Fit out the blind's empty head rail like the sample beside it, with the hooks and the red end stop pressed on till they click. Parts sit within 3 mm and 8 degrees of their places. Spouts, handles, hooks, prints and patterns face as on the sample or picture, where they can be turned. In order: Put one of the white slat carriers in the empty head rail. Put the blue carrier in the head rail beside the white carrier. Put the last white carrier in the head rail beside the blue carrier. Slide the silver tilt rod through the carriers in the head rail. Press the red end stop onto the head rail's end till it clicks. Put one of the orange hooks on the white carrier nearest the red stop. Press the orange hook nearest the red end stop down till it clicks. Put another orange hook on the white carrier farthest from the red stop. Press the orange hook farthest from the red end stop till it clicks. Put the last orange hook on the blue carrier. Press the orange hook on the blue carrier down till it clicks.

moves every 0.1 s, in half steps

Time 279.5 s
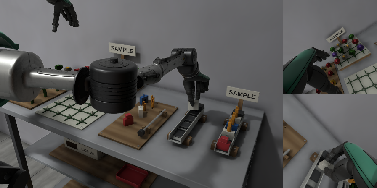C525 R547604456512599493550501587011t515533624i524559625m506559625r490543556l478541551e485549367 L427543497500600500453500412096t515512623i521394624m504394625r487393622l472396602e336518497

hold
R500504500
hold
hold
R500506498504500499500
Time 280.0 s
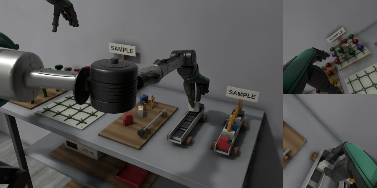C525 R547605456511599492551501586011t515533624i524559625m506559625r490543556l478541551e485549368 L427543497500600500453500412096t515512623i521394624m504394625r487393622l472396602e336518497

R504510497508500501500
R503512495
R502508498
R496506501
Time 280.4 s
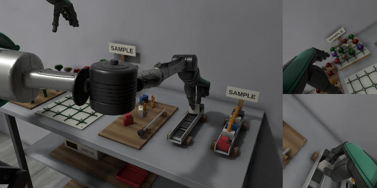C525 R548607456511599496551498586011t515533624i524559625m506559625r490543556l478541551e485550367 L427543497500600500453500412096t515512623i521394624m504394625r487393622l472396602e336518497

R492502503
R496504503503500504500
R502506500505502507500
R506512497508500513500
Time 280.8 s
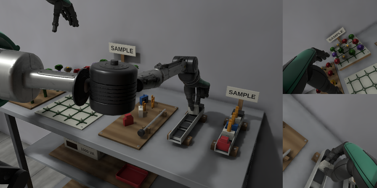C525 R547608456508600498552498586011t515533624i524559626m506559625r490543556l478541551e485550367 L427543497500600500453500412096t515512623i521394624m504394625r487393622l472396602e336518497

R507516495509500517500
R507520495508500515500
R506520497506500509500
hold
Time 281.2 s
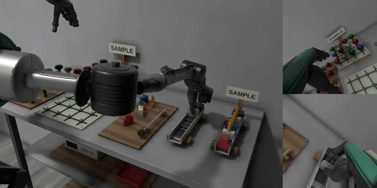C525 R548612456499600504551498586011t515532624i524559625m506558624r490543556l478541551e485551369 L427543497500600500453500412096t515512623i521394624m504394625r487393622l472396602e336518497

Rt502514496i498492497m500495498
R500506498
hold
hold
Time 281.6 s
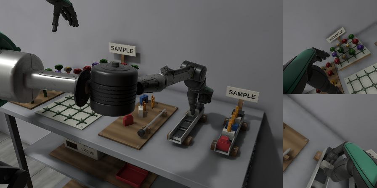C525 R548612455499600504551497586011t515532624i523558625m507558625r490543556l478541551e485551368 L427543497500600500453500412096t515512623i521394624m504394625r487393622l472396602e336518497

Rt501508498i500497499m500498499
R500504500t500501500i501500500m500501500
Rt500499500i500501500
R500502500t500499500i500502500m500502500
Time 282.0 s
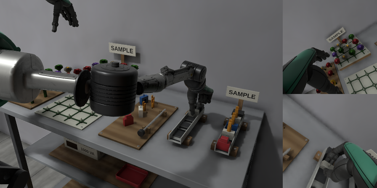C525 R548612455499600504552497586014t515530625i524559625m507558624r490543556l478541551e485551368 L427543497500600500453500412096t515512623i521394624m504394625r487393622l472396602e336518497

R500492500t500498499i499503500m500503500
R498480502500498500500t500498499i500503500m500504500
R488462512500490500500t500498500m500504501
R471452523500480500500t500499500i500503500m500503500r500498502l500499501
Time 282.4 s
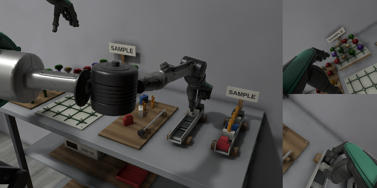C525 R547607457499600503548498588020t515528624i523562625m507563625r490543556l478541551e485551368 L428543497499600500453500412096t515512623i521394624m504394625r487393622l472396602e336518497

R448462541498462500500m500502501r500497504l500499503e502490514
R428484558498444498500t500501500i500502500m500502500r500498506l501497504
R414502570498432498500l501499505
R407510576498428500500r500500503
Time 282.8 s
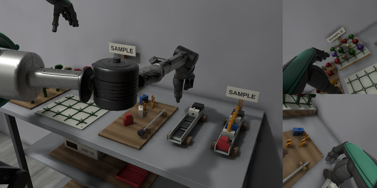C525 R532604468499600502510498600021t515528624i523565625m507565625r490541562l479539556e486550373 L427543497500600500453500412096t515512623i521394624m504394625r487393622l472396602e336518497

R405512576498426500500r500500502l500500502
R405512576498426500500r500500502l500500502
R408512571498430498500r500500502e493512584
R414510569498434498500r500500502l500500502e487508585
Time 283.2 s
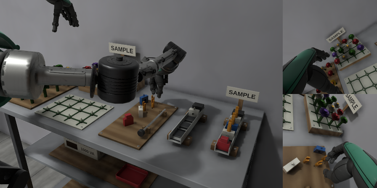C525 R513607483499600500460500592021t515529624i523565625m507565625r490540564l478539558e485554388 L427543497500600500453500412096t515512623i521394624m504394625r487393622l472396602e336518497

R428506556500444498500r500500502e486506577
R443506546500456500500e484506565
R464502530500472500500
R477502518498482500500
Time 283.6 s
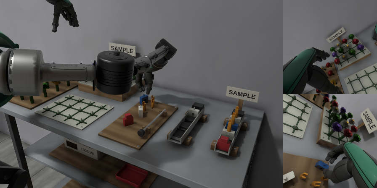C525 R503608492499600500436500577021t515529624i523565625m507565625r490540566l478539559e482555402 L427543497500600500453500412096t515512623i521394624m504394625r487393622l472396602e336518497

Rl501500500
R496500501
R500500498
hold
hold
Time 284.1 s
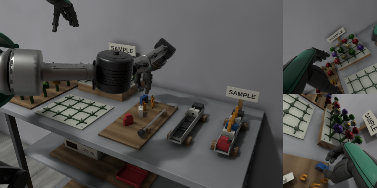C525 R502608492499600499435500576021t515529624i523565625m507565625r490540566l479539559e482555404 L427543497500600500453500412096t515512623i521394624m504394625r487393622l472396602e336518497

R500506500502498500500t500497500i500504500m500503500
R502514500
R502526500
R500530500
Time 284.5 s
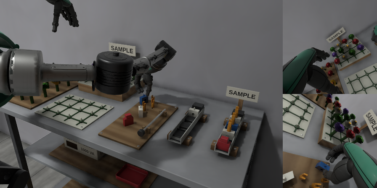C525 R502611492500600500434499575027t515526624i523568625m507568625r490540566l479539559e481556404 L427543497500600500453500412096t515512623i521394624m504394625r487393622l472396602e336518497

R500528500
R500518500
R500510498
hold
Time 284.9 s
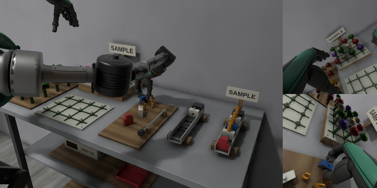C525 R502615492499600500434499575028t515526624i523569625m507568625r490540566l479539559e481558405 L427543497500600500453500412096t515512623i521394624m504394625r487393622l472396602e336518497

hold
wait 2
R500500500t500503500i500497500m499498500
R500500500500500502500t500505500i500495500m499496500
hold
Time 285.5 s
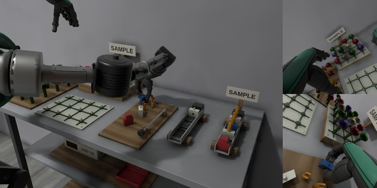C525 R502615492499600500434499575023t515528624i523566625m506566625r490540566l479539559e481558405 L427543497500600500453500412096t515512623i521394624m504394625r487393622l472396602e336518497

R498498500t500504500i500495500m500496500
Rt500503500i500495500m500496500
R500498500t500503500i500495500m500496500
Rt500503500i500495500m500496500
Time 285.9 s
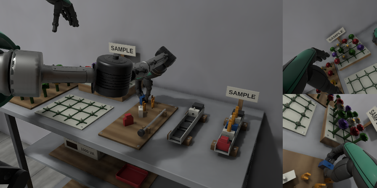C525 R502615492499600500434499575015t515532624i524561626m506561625r490540566l479539559e481558405 L427543497500600500453500412096t515512623i521394624m504394625r487393622l472396602e336518497

R500496500t500499500i500499500m500496500
R500488500t500503499i500498499m500499500
R500476500t501510497i499496498m500498498r500500498l500500499
R500454500t501516495i499493497m500496497r500500497l500500497
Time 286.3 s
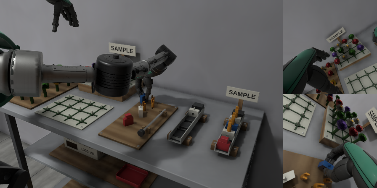C525 R502613492499600500434499575013t515532624i524559625m506560625r490540566l479539559e481558405 L427543497500600500453500412096t515512623i521394624m504394625r487393622l472396602e336518497

R503434495500504500500t502516495m500494497l501500497
R517424479500516498500i499492498r500500497
R532430458501532496500r500500497l501501498
R554456433501550494500l500500498e524472397
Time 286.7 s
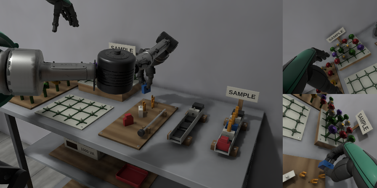C525 R505599489501600500442500582011t515533624i524559626m506560625r490540562l479539556e484553397 L427543498500600500453500412096t515512623i521394624m504394625r487393622l472396602e336518497

R567486414501562494500r500500497l500500498
R576504405501570494500l500500498
R576508405501570492500
R576508407501572492500r500501497l500501498
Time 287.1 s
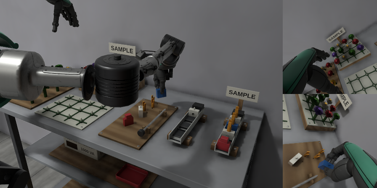C525 R520598470506600499486502599011t515533624i524559626m506560625r490540559l479540553e486549373 L428543497500600500453500412096t515512623i521394624m504394625r487393622l472396602e336518497

R575508409501570492500
R571508412501568492500
R566508417501562492500
R556510432499552494500r499501499l500501499
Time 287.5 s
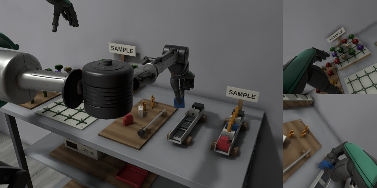C525 R535600452510599496533501594011t515533624i524559626m506560625r490541557l479540552e483547358 L427543497500600500453500412096t515512623i521394624m504394625r487393622l472396602e336518497

R542512449499540496500
R524518472499524496500
R510522488500510498500
R500516498
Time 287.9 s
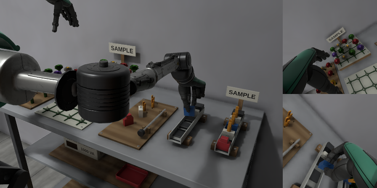C525 R541604445511599493551500586011t515533624i524559626m506560625r490542556l478541551e482547355 L427543497500600500453500412096t515512623i521394624m504394625r487393622l472396602e336518497

hold
hold
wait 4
R498498502
hold
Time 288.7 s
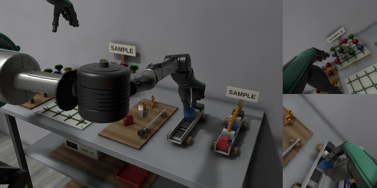C525 R541605445511599493551500586011t515533624i524559626m506560625r490542556l478541551e482547355 L427543497500600500453500412096t515512623i521394624m504394625r487393622l472396602e336518497

hold
hold
R502504498504508499500
R501510496508512499500
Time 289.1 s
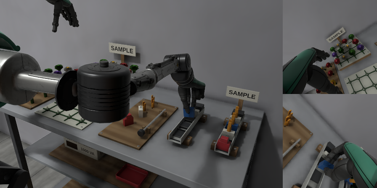C525 R541605445511599494552500585011t515533624i524559626m506560625r490542556l478541551e482547355 L427543497500600500453500412096t515512623i521394624m504394625r487393622l472396602e336518497

R501512496508510499500
R500508498
R496506501
R494504503
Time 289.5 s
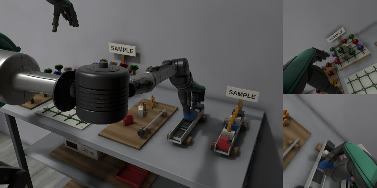C525 R541607445512599496556496583011t515533624i524559626m506560625r490542556l478541551e481547354 L427543497500600500453500412096t515512623i521394624m504394625r487393622l472396602e336518497

R496504503500500502500
R500506500503500506500
R505512495508500513500t503514496i498492497r500501499
R509518492511500517500
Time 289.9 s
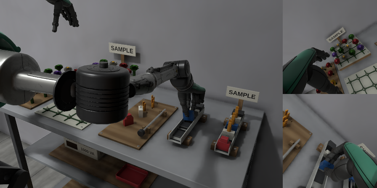C525 R541608445508600499556497583011t515533624i524559626m506560625r490542556l478541551e481547354 L427543497500600500453500412096t515512623i521394624m504394625r487393622l472396602e336518497

R509520494508500515500
R506518497506500509500
R502512498
hold
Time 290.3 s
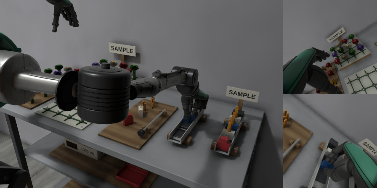C525 R542612445500600503556497583011t516533624i523559625m506560625r490543556l478541551e482548355 L427543497500600500453500412096t515512623i521394624m504394625r487393622l472396602e336518497

hold
hold
R500500500
hold
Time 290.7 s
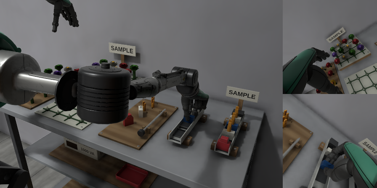C525 R542612445500600503556497583011t516533624i523559625m506560625r490543556l478541551e482548355 L427543497500600500453500412096t515512623i521394624m504394625r487393622l472396602e336518497

R500502500
hold
R500502498500500502500
hold
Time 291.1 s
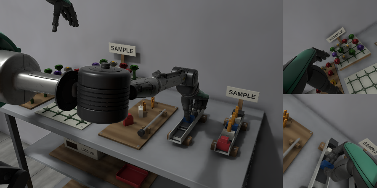C525 R542612445500600504556497583011t516533624i523559625m506560625r490543556l478541551e482548355 L427543497500600500453500412096t515512623i521394624m504394625r487393622l472396602e336518497

hold
R498502500t502510497i499494498m500496499
Rt501504499i500498499m500499499
Rt500499500i500501500m500501500
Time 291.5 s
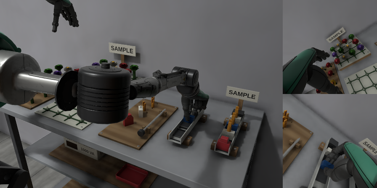C525 R542612445500600504556497583012t516533624i524560626m507561625r490543556l478541551e482548355 L427543497500600500453500412096t515512623i521394624m504394625r487393622l472396602e336518497

R500500500t500498500i500501500m500501500
R498490500t500498500i500502500m500502500
R494480503500504500500t500498500i500502500m500502500
R476472512500514500500t500495500i500507500m500505500r500499501l500499501
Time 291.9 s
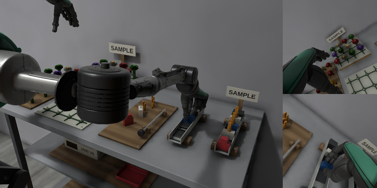C525 R541610445499600503558498582017t515530624i524562626m507563625r490543556l478541551e481547355 L428543497500600500453500412096t515512623i521394624m504394625r487393622l472396602e336518497

R453472524498526500500t500491500i500510500m500509500r500497503l501498503
R427478536498542500500r500498506l501498505
R410486547498554502500r500499504
R397490555498564502500r500500503
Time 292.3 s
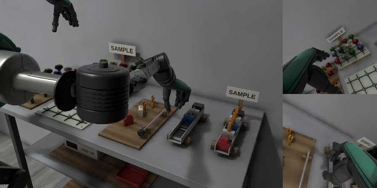C525 R526606452500600502580499560034t515522624i524572626m507571625r490540561l479539556e481547354 L427543497500600500453500412096t515512623i521394624m504394625r487393622l472396602e336518497

R394490558498568502500r500501504l500500502e520510564
R393490556498568500500
R401490552498562500500l500500502
R416500544496552503500r500500502
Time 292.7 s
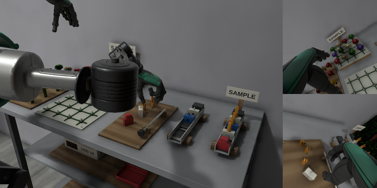C525 R506605463500600501598499519035t515522624i524572626m507572625r490541565l478539558e485549369 L427543497500600500453500412096t515512623i521394624m504394625r487393622l472396602e336518497

R435506535498542502500l501500502
R461514520498526502500
R481520509498512500500r500499501
R494516501
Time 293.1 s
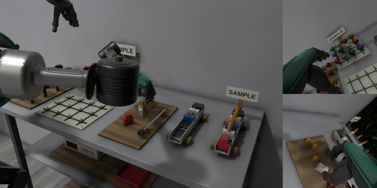C525 R498607466500600500600500503035t515522624i524572626m507572625r490540566l479539559e486552381 L427543497500600500453500412096t515512623i521394624m504394625r487393622l472396602e336518497

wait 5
R500498500
hold
R500498500
hold
hold
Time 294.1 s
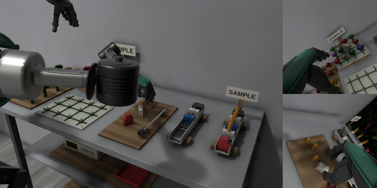C525 R498608466500600500600500503035t515522624i524572626m507572625r490540566l479539559e486553381 L427543497500600500453500412096t515512623i521394624m504394625r487393622l472396602e336518497

R501508496t500504501i500494500m500496501
R503518493500500502500
R503530495t500505500i500494500m500495500
R502534498t500506500i500494500m500494500
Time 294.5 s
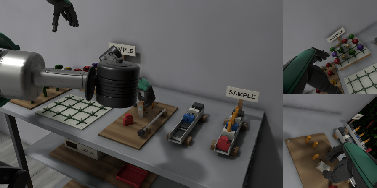C525 R499612466499600500600501503025t515526625i524566626m507567625r490540566l479539559e486553380 L427543497500600500453500412096t515512623i521394624m504394625r487393622l472396602e336518497

R500532500t500506500i500494500m500494500
R498520500t500505500i500494500m500495500
Rt500506500i500494500m500494500
R498500498t500506500i500494500m500494500
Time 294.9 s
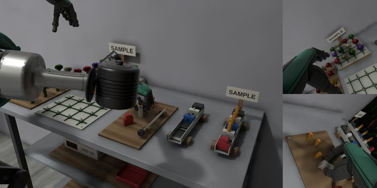C525 R499615466499600500600501503013t515531625i524559626m507560626r490540566l479539559e485555381 L427543497500600500453500412096t515512623i521394624m504394625r487393622l472396602e336518497

R500498498t500501499i500499499m500494499
R500498500t500506498i499496499m500498499r500500499
Rt501513495i499494497m499496497r500500497l500500498
R500498500t501519494i498492497m499495497
